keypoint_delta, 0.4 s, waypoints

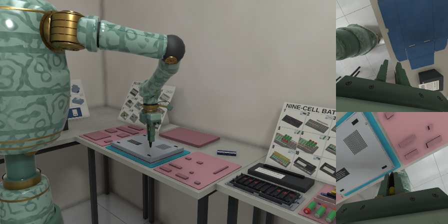R -70 385 1167, 1 100 1, 47 1 -88, 12. L -760 307 1357, 0 100 1, -25 -1 97, 22. Base. Camera 506, 0 22 97, 100 -1 0

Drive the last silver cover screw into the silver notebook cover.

R499502499493500476503500528 L500499500500501500500501500 B500500500
